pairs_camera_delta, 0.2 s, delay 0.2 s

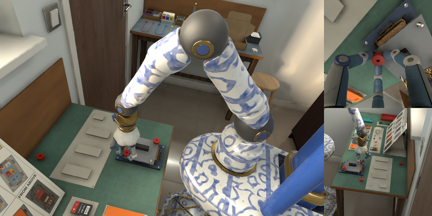R -137 172 819, -12 73 67, 99 1 17, 24, tips 0 -20 146, 17 11 147, -18 10 146. Base. Camera 737, 13 -74 -66

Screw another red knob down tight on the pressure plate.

position x=+0 y=+1 z=+0 rotation rx=+5.7 ry=-35.3 rz=-31.8 grip=+7 thumb thumb_x=+0 thumb_y=-3 thumb_z=+0 index index_x=+4 index_y=+1 index_z=+0 middle middle_x=-2 middle_y=+2 middle_z=+0 | base forward=+0 left=+0 turn_left=+0.0
